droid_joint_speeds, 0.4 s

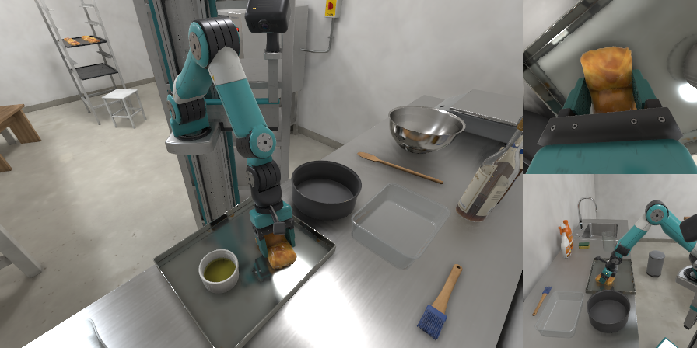R joints -40 44 109 6 4 -167, 644 213 30, 37 18 -91, 43 -90 0, 63. Torso joints 746. Camera 1044 216 563, -79 -7 -61, -6 100 -4

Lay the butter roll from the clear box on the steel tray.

[0.00, 0.03, -0.01, 0.00, -0.02, 0.00, 0.33, 0.000]
